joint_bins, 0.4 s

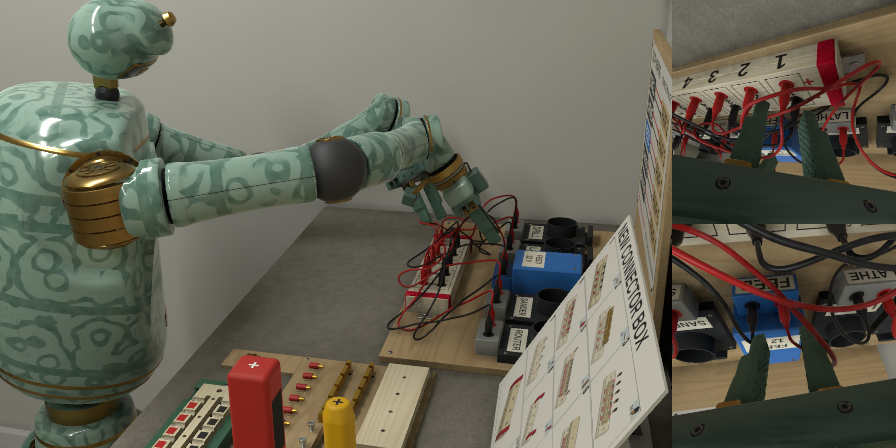R joints 108 9 -100 61 91 -89 103, 724 -102 100, 54 -20 -81, 33 94 -1, 28. L joints 73 6 -30 69 88 -110 6, 667 37 94, 25 -52 -82, 90 43 1, 28. Torso joints 242. Base. Camera 145 -1359 625, 22 91 -34, 97 -24 -3

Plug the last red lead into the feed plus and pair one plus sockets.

160 134 137 149 164 91 144 65 156 131 128 127 158 100 156 65 128 128 128 128
